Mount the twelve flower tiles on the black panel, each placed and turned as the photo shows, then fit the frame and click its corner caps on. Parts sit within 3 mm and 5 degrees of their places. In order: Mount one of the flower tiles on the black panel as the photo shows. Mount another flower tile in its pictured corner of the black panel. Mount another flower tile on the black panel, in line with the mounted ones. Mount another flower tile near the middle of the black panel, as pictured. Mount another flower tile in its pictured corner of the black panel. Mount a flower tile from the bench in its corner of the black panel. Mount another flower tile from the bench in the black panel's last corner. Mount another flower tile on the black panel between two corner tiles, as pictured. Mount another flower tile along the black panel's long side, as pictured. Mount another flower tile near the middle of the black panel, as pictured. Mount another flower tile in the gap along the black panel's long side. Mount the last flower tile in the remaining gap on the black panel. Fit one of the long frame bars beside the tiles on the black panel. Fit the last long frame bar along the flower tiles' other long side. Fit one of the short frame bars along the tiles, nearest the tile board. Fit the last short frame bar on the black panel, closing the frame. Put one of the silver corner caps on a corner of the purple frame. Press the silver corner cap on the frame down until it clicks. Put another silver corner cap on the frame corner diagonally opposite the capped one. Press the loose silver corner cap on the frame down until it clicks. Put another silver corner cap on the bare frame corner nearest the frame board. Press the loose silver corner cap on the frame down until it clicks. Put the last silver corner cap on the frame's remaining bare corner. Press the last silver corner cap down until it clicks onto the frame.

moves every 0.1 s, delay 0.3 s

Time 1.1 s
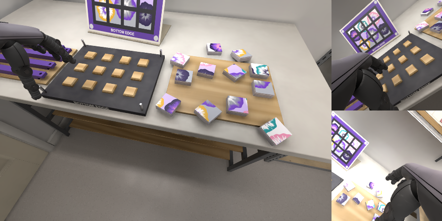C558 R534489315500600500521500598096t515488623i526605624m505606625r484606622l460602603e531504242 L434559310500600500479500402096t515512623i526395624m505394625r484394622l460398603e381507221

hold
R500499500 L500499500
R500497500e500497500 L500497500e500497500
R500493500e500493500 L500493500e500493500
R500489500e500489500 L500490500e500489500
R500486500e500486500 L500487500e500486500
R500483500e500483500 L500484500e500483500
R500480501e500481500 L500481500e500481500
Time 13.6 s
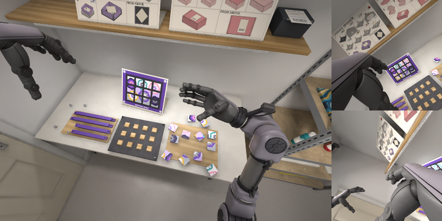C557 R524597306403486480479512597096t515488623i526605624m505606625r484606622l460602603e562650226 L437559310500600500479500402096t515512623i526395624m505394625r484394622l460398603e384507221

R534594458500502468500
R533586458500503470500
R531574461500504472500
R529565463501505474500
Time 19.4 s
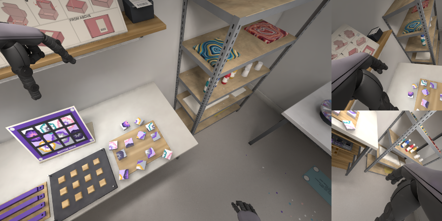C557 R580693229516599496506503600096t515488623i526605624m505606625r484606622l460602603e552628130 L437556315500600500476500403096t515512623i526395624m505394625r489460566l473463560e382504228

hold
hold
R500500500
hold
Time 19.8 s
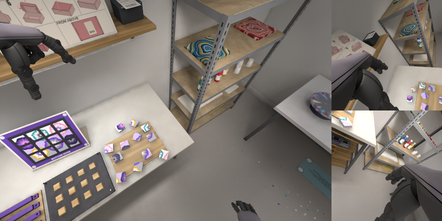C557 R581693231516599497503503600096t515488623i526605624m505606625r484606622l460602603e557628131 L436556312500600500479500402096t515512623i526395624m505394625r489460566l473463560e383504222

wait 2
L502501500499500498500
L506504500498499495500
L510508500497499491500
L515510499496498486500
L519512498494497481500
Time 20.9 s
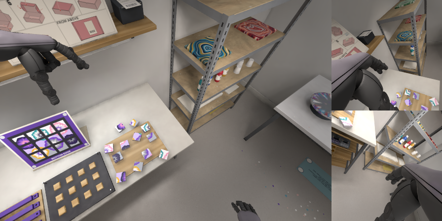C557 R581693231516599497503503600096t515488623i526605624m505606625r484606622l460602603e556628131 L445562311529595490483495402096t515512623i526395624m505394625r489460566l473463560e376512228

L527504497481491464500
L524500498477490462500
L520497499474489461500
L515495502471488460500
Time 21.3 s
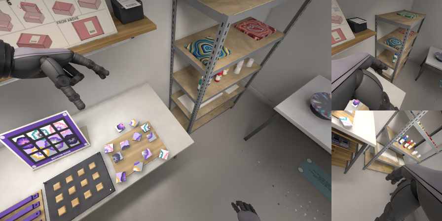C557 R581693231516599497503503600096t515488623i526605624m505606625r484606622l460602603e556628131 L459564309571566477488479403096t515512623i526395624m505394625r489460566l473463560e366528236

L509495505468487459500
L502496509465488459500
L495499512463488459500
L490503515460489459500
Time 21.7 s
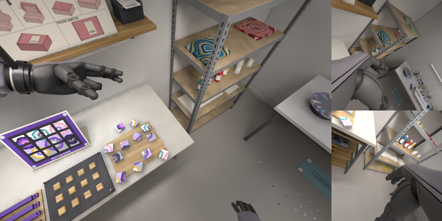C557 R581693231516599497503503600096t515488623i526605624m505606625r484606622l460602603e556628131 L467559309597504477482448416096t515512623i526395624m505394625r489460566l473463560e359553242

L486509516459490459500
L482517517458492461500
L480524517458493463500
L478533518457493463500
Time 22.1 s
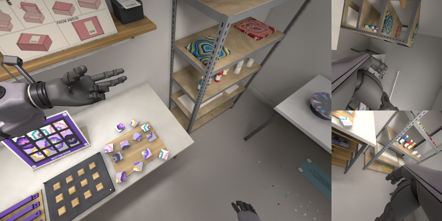C557 R581693231516599497503503600096t515488623i526605624m505606625r484606622l460602603e556628131 L462558316582443508454427449096t515512623i526395624m505394625r489460566l473463560e358582240

L477544519455493464500
L476559520452492465500
L476575519449492466500
L479589512447492468500
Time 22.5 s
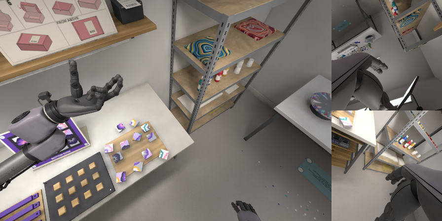C557 R581693231516599497503503600096t515488623i526605624m505606625r484606622l460602603e556628131 L452571326542430558420441486096t515512623i526395624m505394625r489460566l473463560e365609231

L483600503446491469500
L489601492448491473500
L495592482454493477500
L499578477460495481500
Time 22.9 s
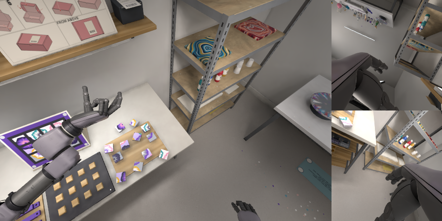C557 R581693231516599497503503600096t515488623i526605624m505606625r484606622l460602603e556628131 L441609333508480598401484504096t515512623i526395624m505394625r489460566l473463560e374625217

L501560477468496485500
L503545479475497489500
L503530484483498492500
L502515492491499496500
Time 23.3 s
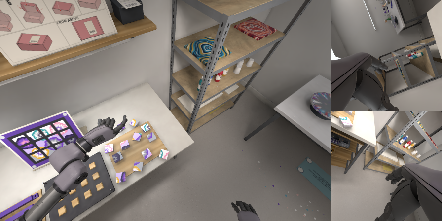C557 R581693231516599497503503600096t515488623i526605624m505606625r484606622l460602603e556628131 L440645324502537593401515496096t515512623i526395624m505394625r489460566l473463560e381631206

L500505498
hold
hold
hold
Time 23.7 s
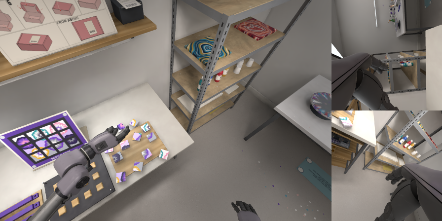C557 R581693231516599497503503600096t515488623i526605624m505606625r484606622l460602603e556628131 L441654319503551586403521491096t515512623i526395624m505394625r489460566l473463560e383632203

hold
L503505502498499500500t500498501i500502501m500502500
L507512505494498500500t500494501i499505501m500506500
L515524511488496501500t500491501i499509501m500509500
L521535517482494501500t500490501i499510500m500511500
L527543520478493500500t500490500i499510500m500511500
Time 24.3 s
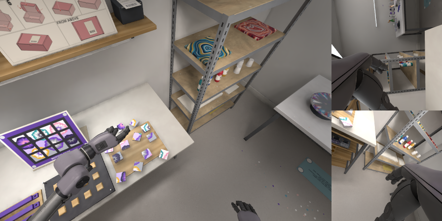C557 R581693231516599497503503600096t515488623i526605624m505606625r484606622l460602603e556628131 L442656320502553585403520490096t515511623i526396625m505395625r489460566l473463560e388636203

L529548522476492499500t500495500i500504500m500505500
L529548522476492498500t500496500i500504500m500505500
L530549522475492498500t500496500m500502500l500500499
L529549522475492497500t500490501i500505500m500505500r500500498l500500498
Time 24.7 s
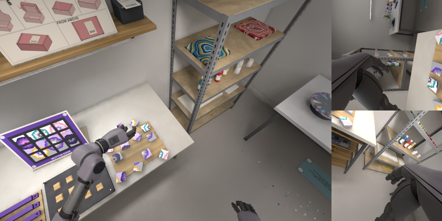C557 R581693231516599497503503600096t515488623i526605624m505606625r484606622l460602603e556628131 L451672326495573568404515477076t515499624i525408626m505408625r489460566l473463560e419653214

L528549522476491496500t500499500i500501500m500501500r500500501l500499500
L528550523476491495500r500500501
L527548522477492494500r500500501l500500501
L522542519481493495500
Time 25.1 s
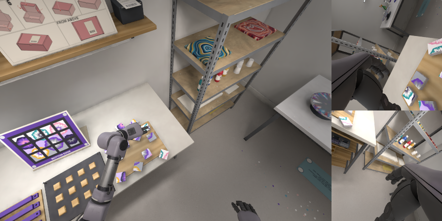C557 R581693231516599497503503600096t515488623i526605624m505606625r484606622l460602603e556628131 L463694334493593537408508461065t515492625i524412626m505412625r489460565l473463559e440654232

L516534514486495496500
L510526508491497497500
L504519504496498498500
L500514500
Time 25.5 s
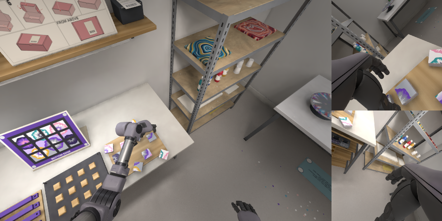C557 R581693231516599497503503600096t515488623i526605624m505606625r484606622l460602603e556628131 L474713342498600506413501450069t515496624i524411626m505411625r489460566l473462560e448647253

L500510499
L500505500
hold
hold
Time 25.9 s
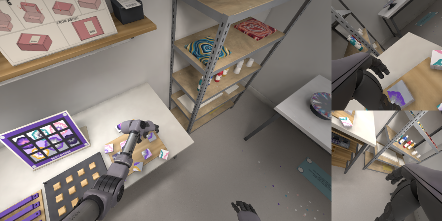C557 R581693231516599497503503600096t515488623i526605624m505606625r484606622l460602603e556628131 L476721343500600500415500448069t515496624i524411626m505411625r489460566l473463560e449644258

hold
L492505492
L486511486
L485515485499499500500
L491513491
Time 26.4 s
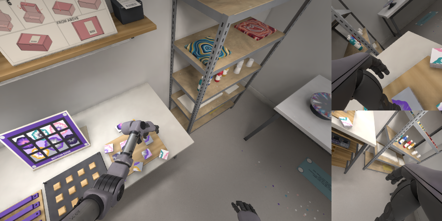C557 R581693231516599497503503600096t515488623i526605624m505606625r484606622l460602603e556628131 L476721343500600501415501448069t515496624i524411626m505411625r489460566l473463560e448645257

L495514495
L498515498t500498500i500501500m500502500
L500512500t500495500i500505500m500505500
L500508501t500491500i499508500m500509500
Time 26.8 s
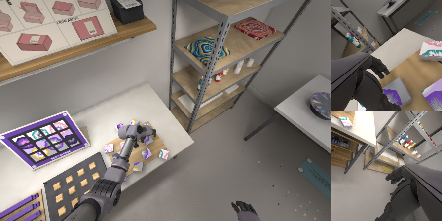C557 R581693231516599497503503600096t515488623i526605624m505606625r484606622l460602603e557628131 L471727338500600500415500447069t515496624i524411626m505411625r489460566l473463560e445646254

Lt500489500i499510500m500510500
L500501500t500495500i500502500m500502500
Lt501485498i500506499m500507498r500500498l500500498
Lt502473495i499512499m500512497r500500497
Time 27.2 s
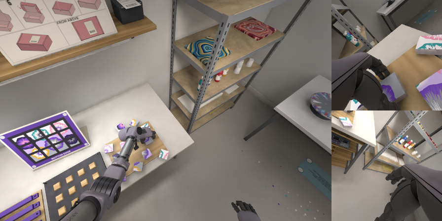C557 R581693231516599497503503600096t515488623i526605624m505606625r484606622l460602603e556628131 L470732338500600500415500447057t515490624i524417626m505418625r489460566l473463560e446645257

Lt502467492i499517498m500517496l500500497
Lt502470493i499516498m500516496r500500497
L500499500t502472494r500500497l500500498
L500493500t502476495i499514498m500514497l500500498
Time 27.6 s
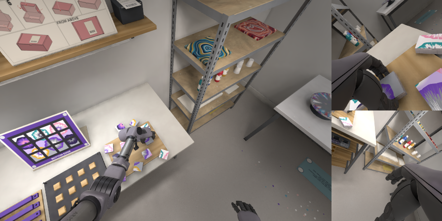C557 R581693231516599497503503600096t515488623i526605624m505606625r484606622l460602603e556628131 L470732338500600500415500447050t515485624i523420625m505420625r489460564l473462558e446645257

L500485500t502479496i499511498m500512498r500500497l500500498
L498475498t502482497i499510499m500510498l500500498
L493470493t502484498i499508499m500509499r500499497l500499498
L483473483t502485498i499507499m500508498l500499498
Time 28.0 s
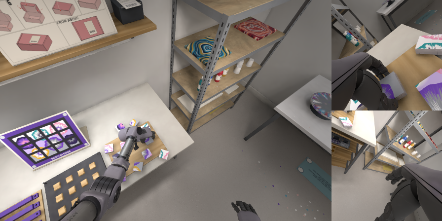C557 R581693231516599497503503600096t515488623i526605624m505606625r484606622l460602603e556628131 L470730338500600500415500447049t515485624i523421626m505421625r489460561l473462555e445646255

L472481473t501486498r500499498l500499498
L461490462t501486498m500507498r500499498l500499498
L456498456
L452501452t501484498m500508499r500499499l500499499
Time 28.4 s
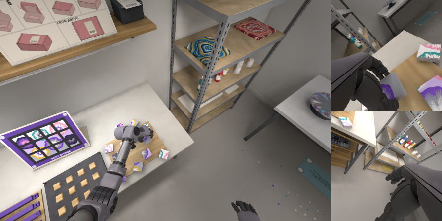C557 R581693231516599497503503600096t515488623i526605624m505606625r484606622l460602603e557628131 L466718333500600500415500447050t515486624i523421625m505421625r488459558l473462553e439651242

L453501453t501483497i499508499r500499499l500499499
L452500453m500509498
L452501452r500499500
L453501454500499500500t501483498
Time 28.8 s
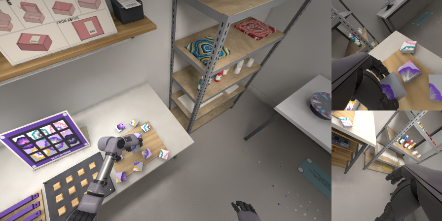C557 R581693231516599497503503600096t515488623i526605624m505606625r484606622l460602603e557628131 L447717315500600500415500447050t515486624i523421625m505421625r488458556l472461551e419652223

L454500454
L453500453
L452501454
L453501455
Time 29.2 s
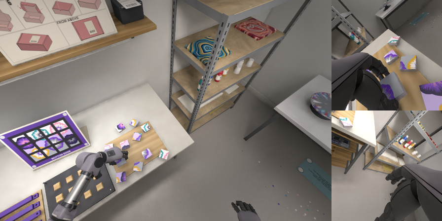C557 R581693231515599497503503600096t515488623i526605624m505606625r484606622l460602603e557628131 L427717295500600500416500446050t515486624i523421625m505421625r488457556l472460551e394641206

L453500454
L455500455
L457500457
L465502465
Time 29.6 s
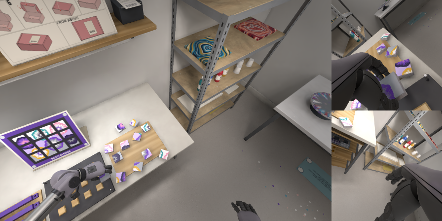C557 R581693231515599497503503600096t515488623i526605624m505606625r484606622l460602603e557628131 L407717275500600500416500446050t515486624i523421625m505421625r488457556l472460551e371618199

L475504476
L487510487
L494514494
L499515497
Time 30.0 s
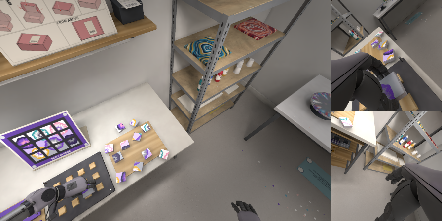C557 R581693231516599497503503600096t515488623i526605624m505606625r484606622l460602603e557628131 L391718259500600501416500446050t515486624i523421625m505421625r488457556l472460551e361601204

L500511499
L500506501
hold
hold
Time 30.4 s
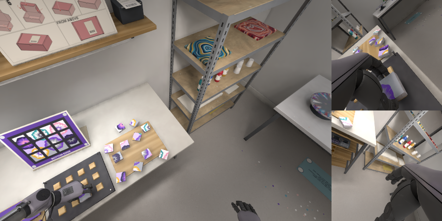C557 R581693231516599497503503600096t515488623i526605624m505606625r484606622l460602603e556628131 L388723256500600500416500446050t515486624i523421625m505421625r488457556l472460551e364608200

hold
hold
L500502499
L501504499501500501500
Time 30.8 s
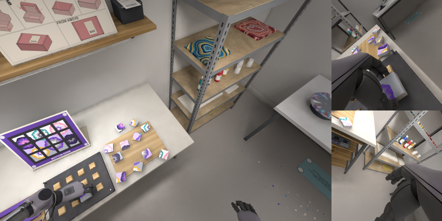C557 R581693231516599497503503600096t515488623i526605624m505606625r484606622l460602603e556628131 L388724256500600500416500446050t515486624i523421625m505421625r488457556l472460551e365609200

L501505499
L501505500501500500500
L500505500
L500506500
L500506500
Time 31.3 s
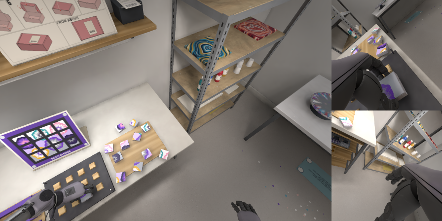C557 R581693231516599497503503600096t515488623i526605624m505606625r484606622l460602603e556628131 L389726256499600501416500446050t515486624i523421625m505421625r488457556l472460551e367611199

L500506501
L500505500t501489499i500505500m500506499
L500503500t500497500i500501500m500501500
L499502500t500501500i500499500m500499500
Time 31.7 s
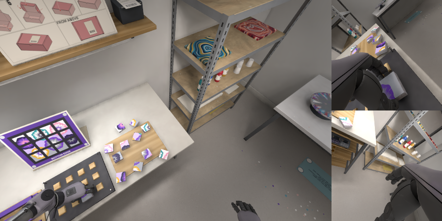C557 R581693231516599497503503600096t515488623i526605624m505606625r484606622l460602603e556628131 L389728256500600501416500446050t515486624i523421625m505421625r488457556l472460551e369614198

L500501500
Lt500501500i500499500m500499500
Li500499500m500499500
Lt500503500i500496500m500496500
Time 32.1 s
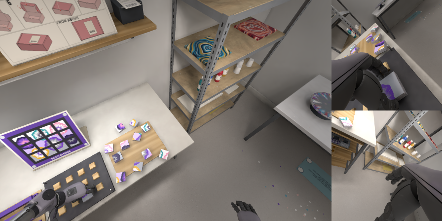C557 R581693231516599497503503600096t515488623i526605624m505606625r484606622l460602603e556628131 L388729256500600501416500446053t515488625i524420625m505420625r488457556l472460551e369615198

Lt500503500m500497500
Li500498500r500501502l500501501
L500496500t500501500r500501505l500501504
L500489500r500501505l501502506
